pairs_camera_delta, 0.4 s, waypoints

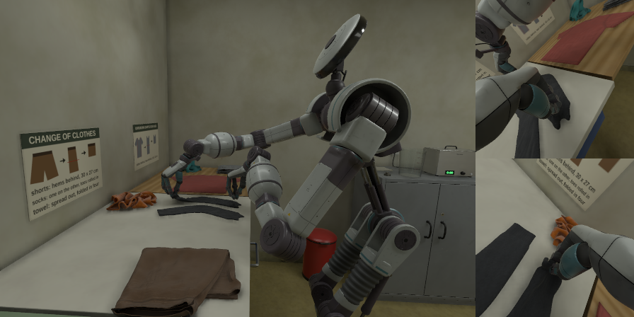R -329 175 1342, 0 99 16, -92 6 -38, 0, tips 21 48 154, 30 64 155, 6 62 154. L -8 184 1328, -9 97 21, 83 19 -52, 0, tips 19 -54 153, 30 -62 155, 4 -58 153. Base. Camera 1291, 2 -99 -16

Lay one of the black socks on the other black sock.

R: position x=+2 y=-31 z=-18 thumb thumb_x=+5 thumb_y=+38 thumb_z=-18 index index_x=-2 index_y=-26 index_z=-12 middle middle_x=+1 middle_y=-11 middle_z=-6 | L: position x=-2 y=-31 z=-18 rotation rx=-0.1 ry=+0.0 rz=-0.1 thumb thumb_x=+2 thumb_y=+1 thumb_z=+0 index index_x=-1 index_y=-2 index_z=+0 middle middle_x=+2 middle_y=-7 middle_z=+2 | base forward=+0 left=+0 turn_left=+0.0
